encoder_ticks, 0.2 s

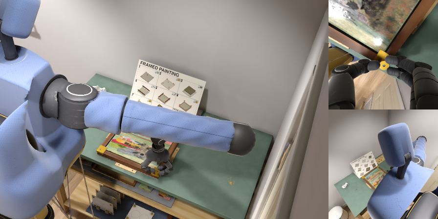R joints 75 74 -120 131 -56 -31 -160, 377 -414 46, -1 0 -100, 49 -87 0, 13, tips 0 -19 158, 15 13 160, -15 20 160. Torso joints 928. Base. Camera -646 -861 1571, 66 28 -70, 43 -90 5
2905,2885,678,3539,1406,1695,224,13,0,-19,158,15,13,160,-15,20,160,928,0,0,2048

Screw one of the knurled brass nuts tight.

2897,2887,689,3539,1403,1696,364,0,0,-10,153,15,5,156,-15,10,155,928,0,0,2048
